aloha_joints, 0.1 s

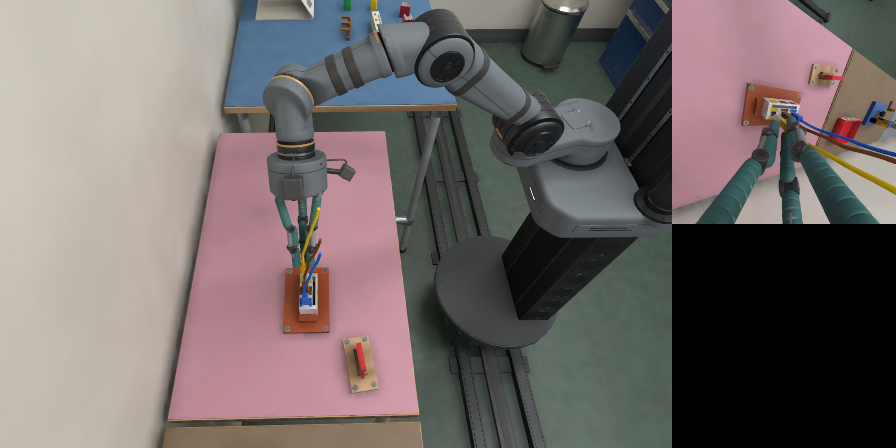R joints -17 8 42 70 11 81 -84, 644 274 105, -3 52 -85, -83 46 31, 14. Torso joints 695. Base. Camera 594 672 811, -1 -56 -83, -100 2 0
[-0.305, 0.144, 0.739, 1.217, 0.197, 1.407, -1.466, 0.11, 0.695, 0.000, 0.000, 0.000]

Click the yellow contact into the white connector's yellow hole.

[-0.301, 0.131, 0.750, 1.194, 0.169, 1.423, -1.480, 0.00, 0.695, 0.000, 0.000, 0.000]
